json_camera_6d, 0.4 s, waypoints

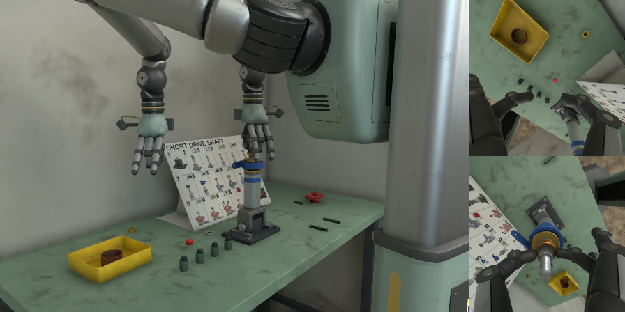R 56 -10 1106, 1 99 16, 35 14 -93, 27, tips 0 -25 129, 23 78 145, 0 20 131, -23 78 145. L -212 31 990, 1 99 16, 5 -16 99, 39, tips 0 30 129, 23 -103 129, 0 -28 131, -23 -103 129. Base. Camera 423, 0 -99 -16
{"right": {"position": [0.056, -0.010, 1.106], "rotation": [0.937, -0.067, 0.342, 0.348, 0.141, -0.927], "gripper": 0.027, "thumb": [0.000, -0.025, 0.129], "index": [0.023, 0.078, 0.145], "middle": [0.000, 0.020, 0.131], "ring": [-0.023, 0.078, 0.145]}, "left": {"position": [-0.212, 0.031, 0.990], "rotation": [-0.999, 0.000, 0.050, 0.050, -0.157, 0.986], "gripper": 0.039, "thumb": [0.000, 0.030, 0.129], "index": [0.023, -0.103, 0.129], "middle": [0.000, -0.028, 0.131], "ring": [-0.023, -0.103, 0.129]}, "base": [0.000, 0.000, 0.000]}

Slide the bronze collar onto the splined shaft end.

{"right": {"position": [0.056, -0.007, 1.107], "rotation": [0.937, -0.065, 0.342, 0.348, 0.142, -0.927], "gripper": 0.012, "thumb": [0.000, -0.018, 0.127], "index": [0.023, 0.078, 0.145], "middle": [0.000, 0.010, 0.127], "ring": [-0.023, 0.078, 0.145]}, "left": {"position": [-0.211, 0.031, 0.990], "rotation": [-0.999, 0.000, 0.035, 0.035, -0.152, 0.988], "gripper": 0.040, "thumb": [0.000, 0.029, 0.129], "index": [0.023, -0.102, 0.130], "middle": [0.000, -0.028, 0.131], "ring": [-0.023, -0.102, 0.129]}, "base": [0.000, 0.000, -0.001]}
